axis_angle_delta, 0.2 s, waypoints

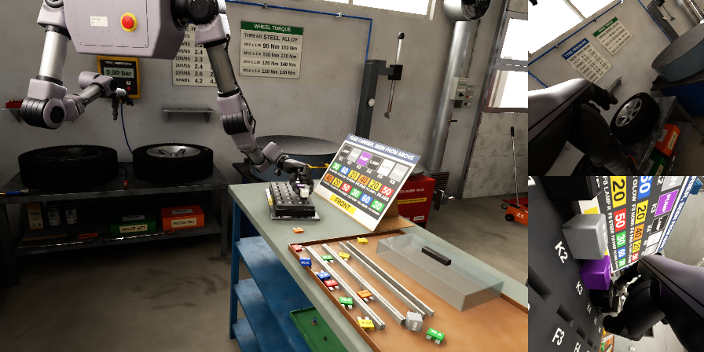R 234 -551 80, -78 -22 -59, 14 -97 19, 18, tips 14 24 124, 22 69 126, 5 45 62, -12 43 56, -28 41 50. L 408 288 310, 47 8 -88, -88 10 -46, 96, tips 15 12 123, 26 -105 124, 5 -106 125, -16 -106 122, -40 -102 103. Base. Camera -1002 -577 508, 95 14 -29, 16 -99 5

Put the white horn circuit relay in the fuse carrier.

right position: 0.0 0.0 0.0; gripper: 1.9; thumb: 0.1 -0.1 0.0; index: 0.0 0.2 0.0; middle: 0.0 -0.1 0.4; ring: 0.0 -0.2 0.4; little: 0.0 -0.2 0.3
